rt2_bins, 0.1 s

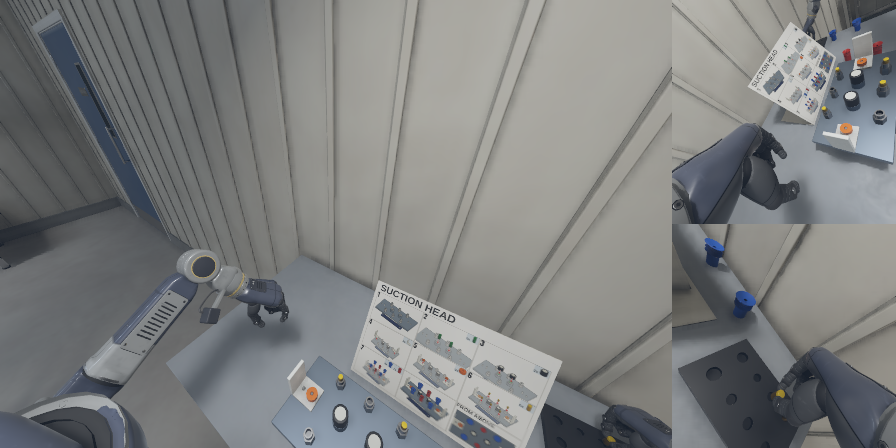R 454 -568 50, 0 0 -100, 100 8 0, 1, tips 15 34 124, 16 55 125, 6 44 72, -10 40 63, -21 39 57. L 423 272 242, 0 0 -100, -50 87 0, 22, tips 15 -21 124, 15 -73 125, 6 -43 74, -10 -40 66, -21 -39 60. Base. Camera 120 21 765, 82 21 -54, 25 -97 0

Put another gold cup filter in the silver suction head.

0 128 128 147 128 128 139 255 128 128 128 128 128 128 128 128 127 128 128 128 128 128 128 128 128 128 128 128 128 197 128 128 128 128 128 128 128 128 128 128 128 128 128 128 128 128 128 128
